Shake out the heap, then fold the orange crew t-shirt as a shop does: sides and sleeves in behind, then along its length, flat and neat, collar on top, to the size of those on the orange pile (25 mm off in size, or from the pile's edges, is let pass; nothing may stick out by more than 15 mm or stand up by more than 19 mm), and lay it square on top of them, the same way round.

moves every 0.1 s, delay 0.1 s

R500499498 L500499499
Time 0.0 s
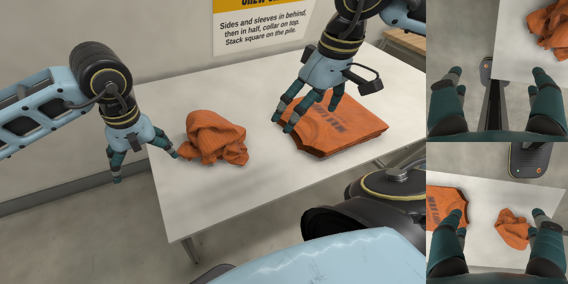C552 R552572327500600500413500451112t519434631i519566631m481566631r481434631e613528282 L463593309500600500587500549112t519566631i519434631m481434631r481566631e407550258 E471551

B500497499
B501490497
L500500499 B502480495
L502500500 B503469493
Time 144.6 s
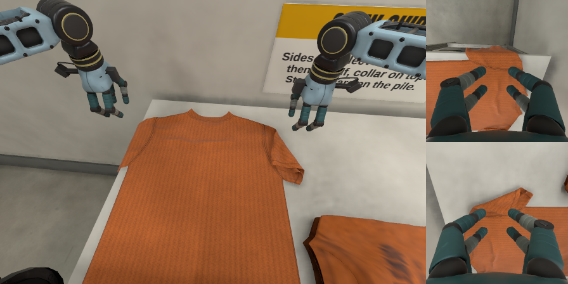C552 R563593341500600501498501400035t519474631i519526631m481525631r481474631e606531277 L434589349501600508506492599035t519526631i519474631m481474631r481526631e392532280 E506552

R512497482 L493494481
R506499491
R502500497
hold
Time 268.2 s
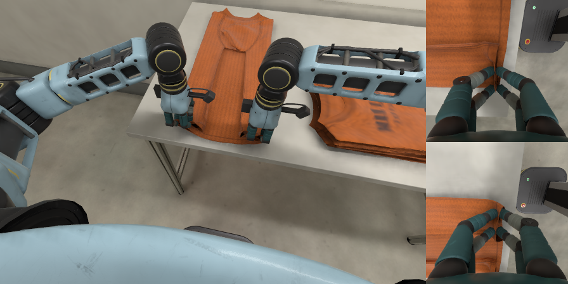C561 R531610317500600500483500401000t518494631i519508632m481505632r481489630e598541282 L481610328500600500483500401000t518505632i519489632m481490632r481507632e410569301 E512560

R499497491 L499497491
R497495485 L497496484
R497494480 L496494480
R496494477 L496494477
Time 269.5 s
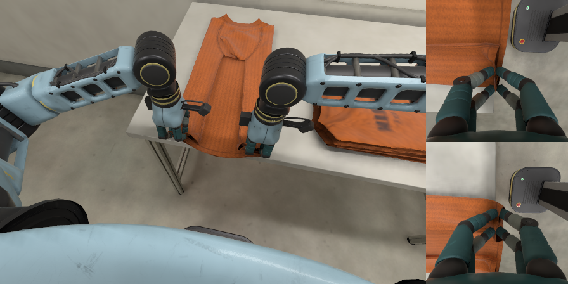C561 R529607306500600500483500401000t518494631i519508632m481505632r481489630e600538280 L478607316500600500483500401000t518505632i519489632m481490632r481507632e406568299 E512560

hold
R501498499 L501498499
R501494499e501494500 L501493499e500492500
R501485499e501486500 L501485499e500484500
R500476498e500476500 L500476498e499475500
R500469498e500472499 L500469498e500472501
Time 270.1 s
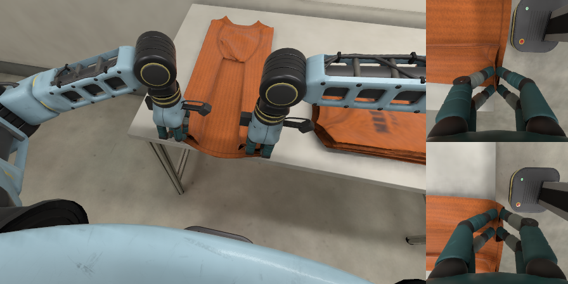C561 R529607306500600500483500401000t518494631i519508632m481505632r481489630e600540280 L479607316500600500483500401000t518505632i519489632m481490632r481507632e406569299 E512560

R500466499e500471499 L500466499e500471502
R500470499e500474500 L500470499e501473501
R500472499e500474500 L500472499e500473500
R500472499e500473500 L500472499e500473500
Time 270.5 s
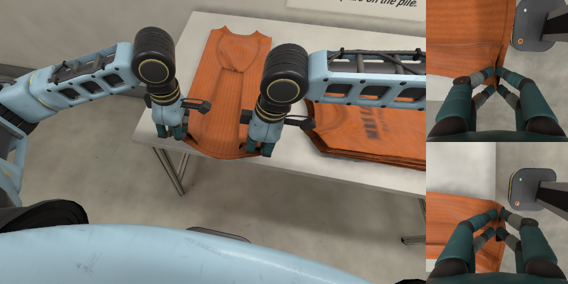C561 R529605306500600500483500402000t518494631i519508632m481505632r481489630e600539280 L479605316500600500483500401000t518505632i519489632m481490632r481507632e406568299 E512560

R500473499e500473500 L500473499e500473500
R500473499e500473500 L500473499e500474500
R500477499e500475500 L501477499e500475499
R500484499e500480501 L501483499e500480499
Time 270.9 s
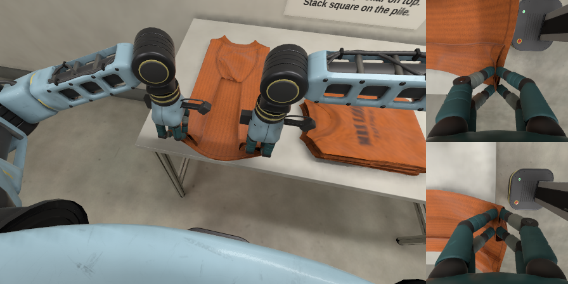C561 R529605306500600500483500401000t518494631i519508632m481505632r481489630e600539280 L478605316500600500483500401000t518505632i519489632m481490632r481507632e406568299 E512560

hold
hold
hold
hold
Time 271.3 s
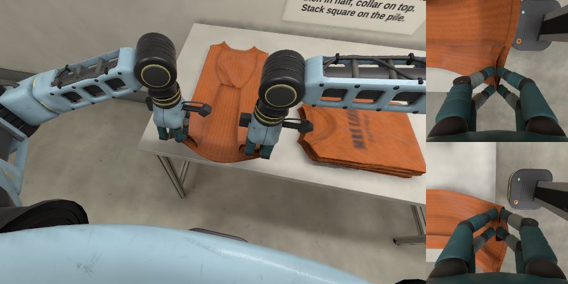C561 R529607306500600500483500401000t518494631i519508632m481505632r481489630e600539280 L479607316500600500483500401000t518505632i519489632m481490632r481507632e406568299 E512560

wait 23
R501496499 L499497499
R501493499 L498493500
R501488499501501500500 L497488500500501500500
R501485499 L496485500e497489502
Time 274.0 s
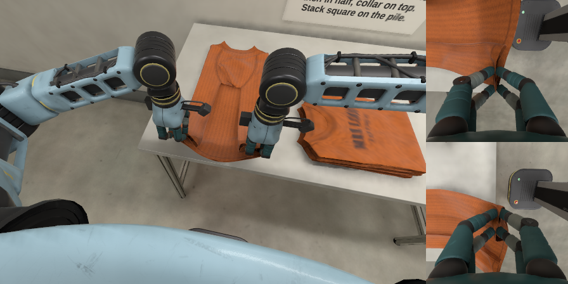C561 R529606306500600500483500402000t518494631i519508632m481505632r481489630e600538280 L478606316500600500483500401000t518505632i519489632m481490632r481507632e406568299 E512560

R502482499500502500500 L496483501500502500500e496484503
R502482500 L495482501
R502484500500502501500 L496484501
R501488500 L497488500500501500500
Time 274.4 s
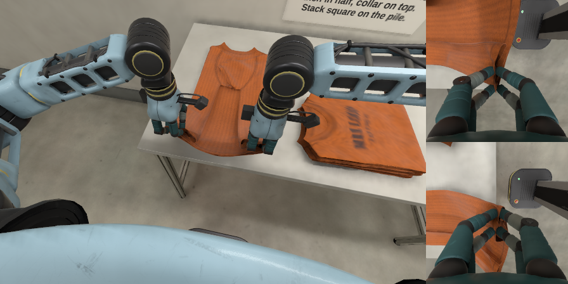C561 R530601306500600500481500402000t518494631i519508632m481505632r481489630e601536279 L477601317500600500481500402000t518505632i519489632m481490632r481507632e405563299 E512560

R501492499 L498492500
hold
L500498499
hold
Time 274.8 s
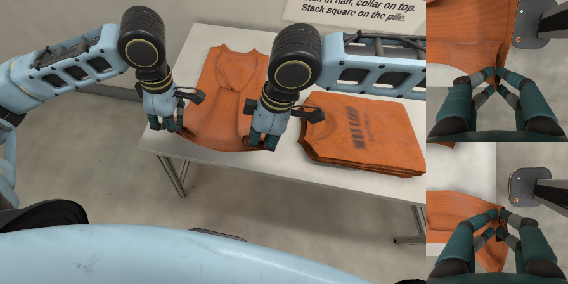C561 R530598306499600500480500402000t519494631i519508632m481505632r481489630e601535278 L476598317500600500480500402000t518505632i519489632m481490632r481507632e404562299 E512560

hold
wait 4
B504500500
B511500500
B519500500
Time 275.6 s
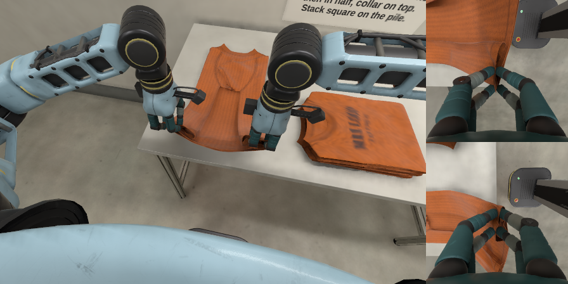C561 R530598306499600501480500402000t519494631i519508632m481505632r481489630e601535279 L476598317500600500480500402000t518505632i519489632m481490632r481507632e404562300 E512560

B526500500
B532500500
B538500500
B544500500
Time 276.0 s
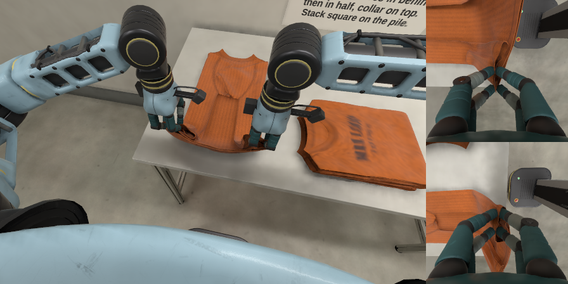C561 R530598307499600500480500402000t519494631i519508632m481505632r481489630e601535277 L476598317500600500480500402000t518505632i519489632m481490632r481507632e404562298 E512560

B549499500
B552499500
B555500499
B558500499
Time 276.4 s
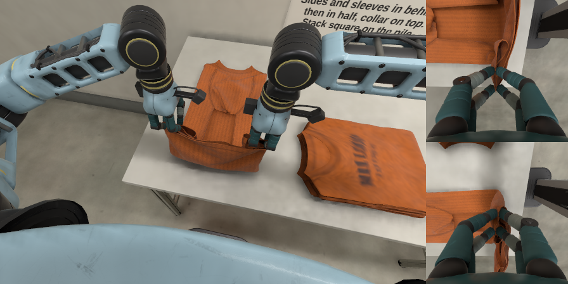C561 R530598306499600500480500402000t519494631i519508632m481505632r481489630e601535276 L476598317500600500480500402000t518505632i519489632m481490632r481507632e404562297 E512560

B560500500
B560500500
B559500500
B557499500
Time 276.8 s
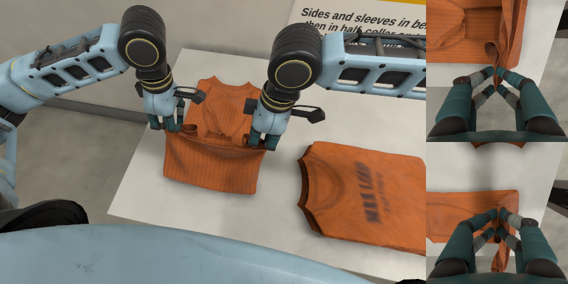C561 R530598306499600500480500402000t519494631i519508632m481505632r481489630e601535275 L476598317500600500480500402000t518505632i519489632m481490632r481507632e404562296 E512560

B554499500
B551500500
B547500500
B542500500
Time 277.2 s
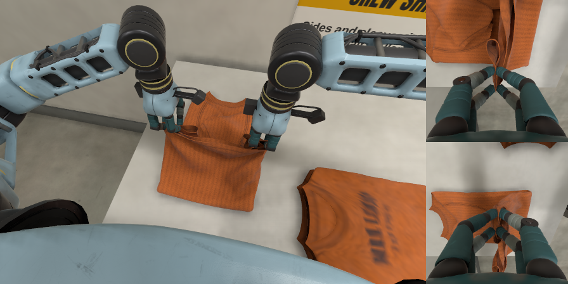C561 R530598306499600500480500402000t519494631i519508632m481505632r481489630e600535275 L476598317500600500480500402000t518505632i519489632m481490632r481507632e404562297 E512560

B536500500
B529500500
B522500500
B515500499
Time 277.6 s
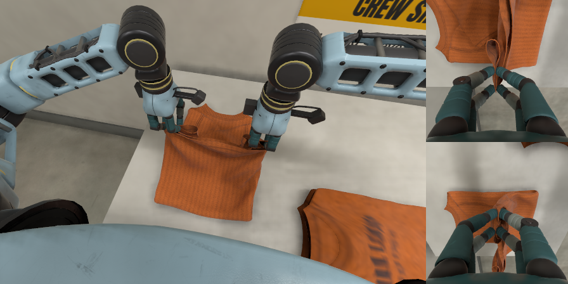C561 R530598306499600500480500402000t519494631i519508632m481505632r481489630e601535276 L476598316500600500480500402000t518505632i519489632m481490632r481507632e404562297 E512560

B508500499
hold
hold
hold
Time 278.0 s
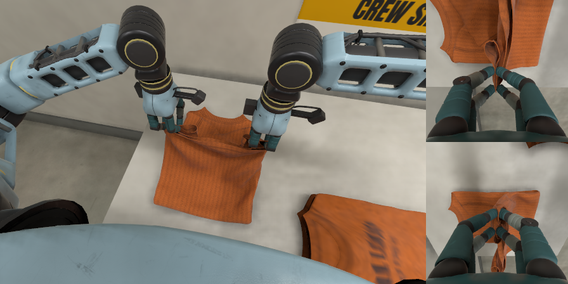C561 R530598306499600500480500402000t519494631i519508632m481505632r481489630e601535278 L476598317500600500480500402000t518505632i519489632m481490632r481507632e404562299 E512560

hold
hold
hold
hold
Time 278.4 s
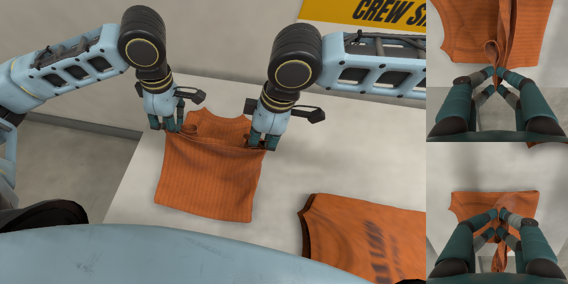C561 R530598306499600500480500402000t519494631i519508632m481505632r481489630e601535278 L476598317500600500480500402000t518505632i519489632m481490632r481507632e404562299 E512560

hold
hold
hold
hold
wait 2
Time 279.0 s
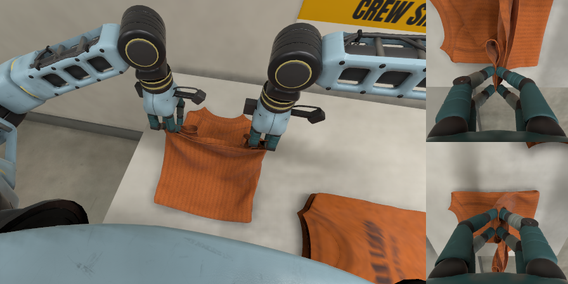C561 R530598306499600500480500402000t519494631i519508632m481505632r481489630e601535278 L476598317500600500480500402000t518505632i519490632m481490632r481507632e404562300 E512560

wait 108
R501502504499500500500 L501502504499500500500e501496502
R502506510 L502506510e502494503
R504512519497500500500 L503511519497500501500e506496506
R506516525497500501500 L505515525497500501500
R506519529496500501500 L505518529496500501500
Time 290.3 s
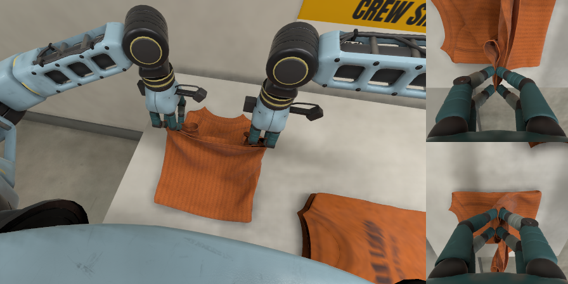C561 R530599309500600499480499402000t519494631i519508632m481505632r481489630e600536279 L477600320500600498480498402000t518505632i519490632m481490632r481507632e405561301 E512560

R506521529496500501500 L506520529496500501500
R506522528496500501500 L505521529497500500500
R506523527496500501500 L505522528497500500500
R506523527497500501500 L505523527497500500500
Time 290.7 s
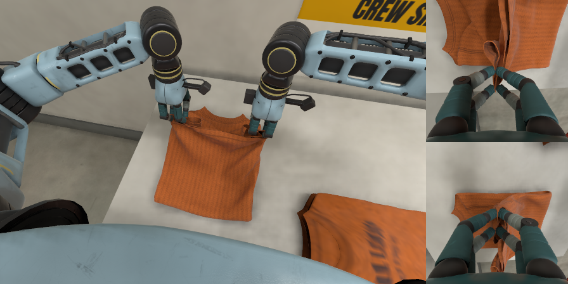C561 R532606319498600493480493402000t519494631i519507632m481505632r481489630e597541282 L478606330498600493480492402000t518505632i519490632m481490632r481507632e410562303 E512560

R505524526497499500500 L505524526497500501500
R505525526497500500500e482513510 L504525525497500501500
R504526525497500501500 L504526524497500501500
R504527524498500501500 L504527524
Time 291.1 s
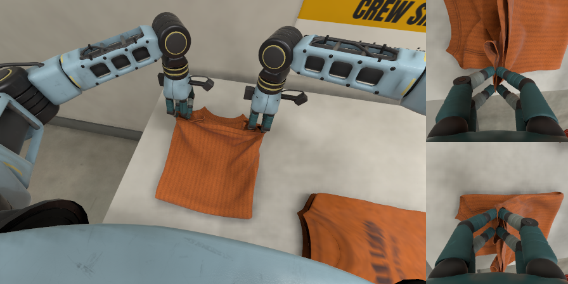C561 R534614328498599488481488403000t519494631i519507632m481505632r481489630e592546285 L480614339498599488480488403000t518505632i519490632m481490632r481507632e416565306 E512560

R504528523498500501500 L504528523498500500500
R504529521498500501500 L504529522498500500500
R504530521497500501500 L503530521497500501500
R504530520 L504531520498500501500
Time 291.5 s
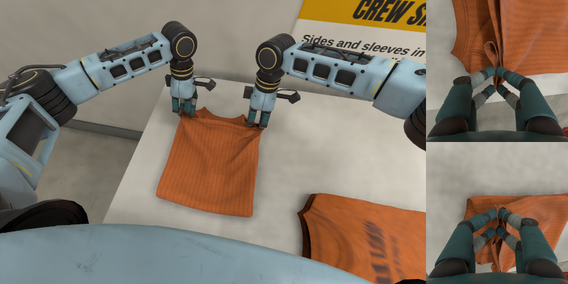C561 R535623336497599484481484403000t519494631i519507632m481505632r481489630e585552287 L481623347497599484480484403000t518505632i519490632m481490632r481507632e422568308 E512560

R504530518498500500500 L504530518498500501500
R503526514498500500500 L504526515498500500500
R502521510 L503521511499500500500
R501513505
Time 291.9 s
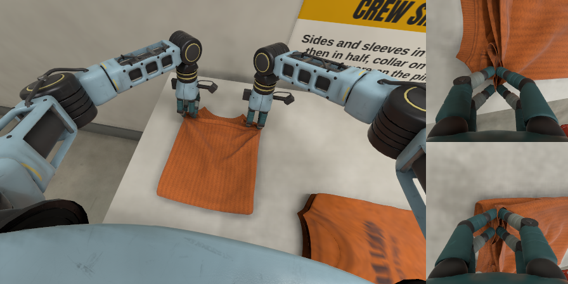C561 R536633342496598480481480404000t519494631i519507632m481505632r481489630e576559289 L482633353496598480481480404000t518505632i519490632m481490632r481507632e431571309 E512560

R501506502500500500500 L501506502
hold
L500500499
hold
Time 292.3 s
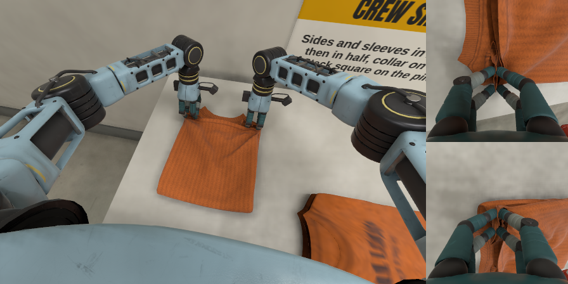C561 R537637344496598479481479404000t519494631i519507632m481505632r481489630e572561290 L482637355496598480481479404000t518505632i519490632m481490632r481507632e434572309 E512560

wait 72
R501500499 L500500500
R501501500 L500501501
R501502501 L500502502
R501502502 L500502502
